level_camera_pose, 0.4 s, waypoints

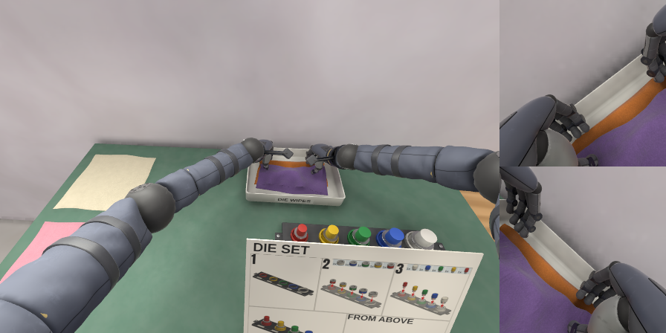R 231 619 557, -9 99 13, -17 -15 97, 30, tips 15 24 124, 21 70 125, 4 70 125, -13 71 122, -28 72 109. L 69 617 577, 15 98 11, -21 14 -97, 31, tips 15 -24 124, 21 -70 125, 4 -70 125, -12 -70 122, -27 -72 110. Base. Head 0 48. Camera 662, 0 74 67, 100 0 0
R558655389491599513483485597030t500500500i500500500m500500500r500500500l500500500 L517654394515598511479514403031t500500500i500500500m500500500r500500500l500500500 B500500500 E500500

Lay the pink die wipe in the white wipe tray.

R558653391490599512483487598044t500491500i500508500m500508500r500507500l500508500 L517652396515598510479513403044t500508500i500492500m500492500r500492500l500492500
